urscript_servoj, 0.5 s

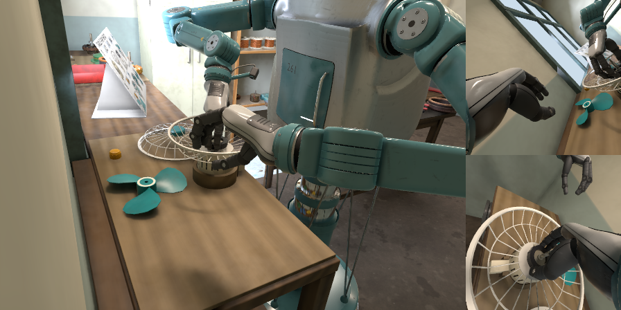R joints 87 31 -96 128 46 -62 52, 375 -2 116, -1 -1 -100, 59 81 -1, 48, tips 15 15 124, 21 77 126, 4 77 125. L joints 24 63 -21 109 -48 36 111, 490 213 206, 35 -60 -72, -36 62 -70, 28, tips 15 -25 125, 21 -68 125, 4 -69 125. Torso joints 277. Base. Camera 684 630 440, -44 -77 -46, -89 46 6
servoj([1.5161, 0.5450, -1.6840, 2.2417, 0.8060, -1.0764, 0.9149]) # right
rq_move(128) # right
set_thumb([0.015, 0.015, 0.124]) # right
set_index([0.021, 0.077, 0.126]) # right
set_middle([0.004, 0.077, 0.125]) # right
servoj([0.4206, 1.1078, -0.3741, 1.9081, -0.8306, 0.6237, 1.9350]) # left
rq_move(180) # left
set_thumb([0.015, -0.025, 0.125]) # left
set_index([0.021, -0.068, 0.125]) # left
set_middle([0.004, -0.069, 0.125]) # left
set_torso([0.277])
set_base([0.000, 0.000, 0.0000])

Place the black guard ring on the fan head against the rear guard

servoj([1.3983, 0.1939, -1.6392, 2.1782, 0.6456, -1.9394, 1.9595]) # right
rq_move(168) # right
set_thumb([0.016, 0.029, 0.122]) # right
set_index([0.021, 0.068, 0.124]) # right
set_middle([0.004, 0.072, 0.124]) # right
servoj([0.4216, 1.1065, -0.3747, 1.9055, -0.8306, 0.6253, 1.9342]) # left
set_middle([0.004, -0.068, 0.125]) # left
